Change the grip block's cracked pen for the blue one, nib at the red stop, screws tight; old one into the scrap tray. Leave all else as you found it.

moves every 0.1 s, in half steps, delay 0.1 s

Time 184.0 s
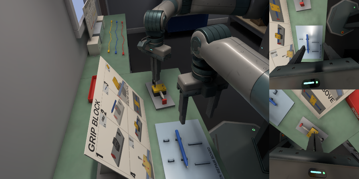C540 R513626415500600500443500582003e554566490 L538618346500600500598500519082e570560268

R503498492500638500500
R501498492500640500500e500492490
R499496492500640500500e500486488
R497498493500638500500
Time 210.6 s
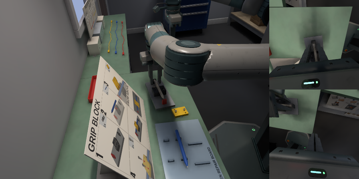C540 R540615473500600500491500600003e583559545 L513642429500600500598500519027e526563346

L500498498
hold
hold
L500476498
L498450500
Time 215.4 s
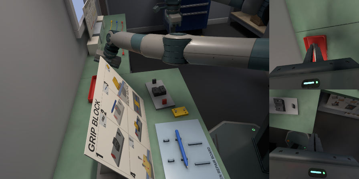C540 R540615473500600500491500600003e583559545 L438646448453588498588547503010e530575389

hold
hold
hold
hold
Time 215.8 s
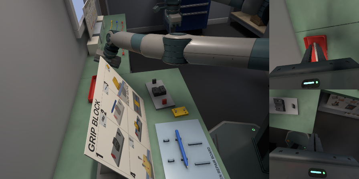C540 R540615473500600500491500600003e583559545 L438646448453588498588547503020e530575389

hold
L504470499
L505442497
L509414493
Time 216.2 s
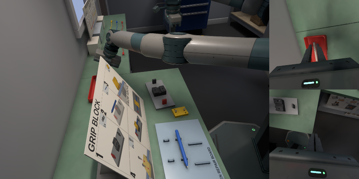C540 R540615473500600500491500600003e583559545 L438644448453588498588547503020e530575389

L518406487500500498500
L537416476501500494500
L560438459501500492500
L585466441502500488500
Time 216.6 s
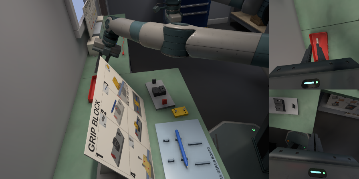C540 R540615473500600500491500600003e583559545 L441629446454589498589546503020e529565384

L603486430500500486500
L614496424501500484500
L616502422501500484500
L616502422501498484500e503474395
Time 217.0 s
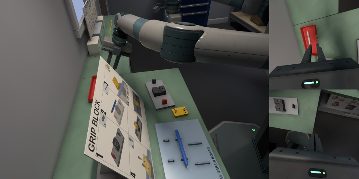C540 R540615473500600500491500600003e583559545 L458626434460592499592540503020e526557363

L616502422501498482500
L613500420499498482500
L610502415499500482500
L602502412499500484500
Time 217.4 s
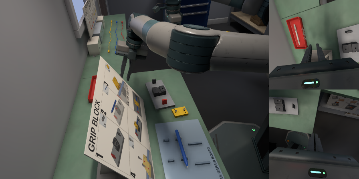C540 R540615473500600500491500600003e583559545 L478627421468595499595532504020e528552344

L599504407499500484500
L591502402499498484500
L588500399501498482500
L583500394501500482500e536504396
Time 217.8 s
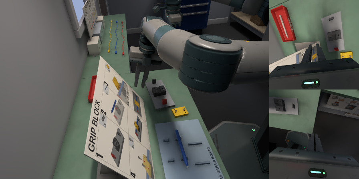C540 R540615473500600500491500600003e583559545 L495627405476597499597524504020e531551326

L577502389501500484509e542506395
L572502384499500484500e548508395
L570500382499498484500
L568500382499498484500
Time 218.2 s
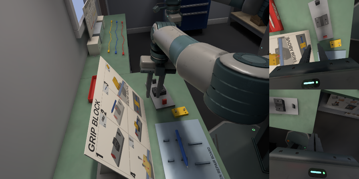C540 R540615472500600500491500600003e583559545 L507627386485599500599515504029e539552307

L567500381501500484500
L567500381501500484500
L564500383499500484500
L558500398498500486500e568518422
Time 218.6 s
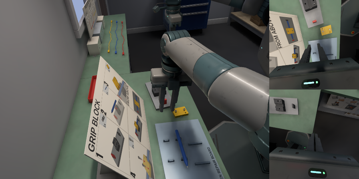C540 R540615472500600500491500600003e583559545 L519627365494600501600506504029e551556287

L546500419498500489500
L530500452499500494500
L516498478
hold
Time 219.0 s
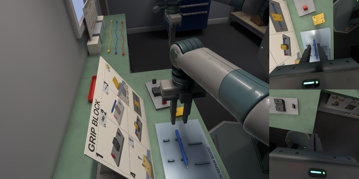C540 R540615472500600500491500600003e583559545 L526628352499600501600501504029e562559275

hold
hold
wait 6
L501498504
hold
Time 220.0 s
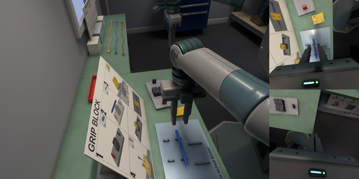C540 R540615472500600500491500600003e583559545 L526627352500600500600500505029e563559275

L501498504
hold
L502498502
hold
L502500502
L502522502
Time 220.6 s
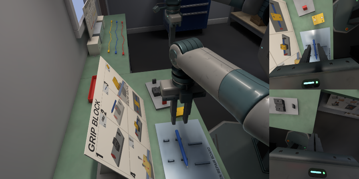C540 R540615472500600500491500600003e583559545 L526627352500600500600500505029e562559275

L499554504
L499578504
L499586504500498500500
L502574502
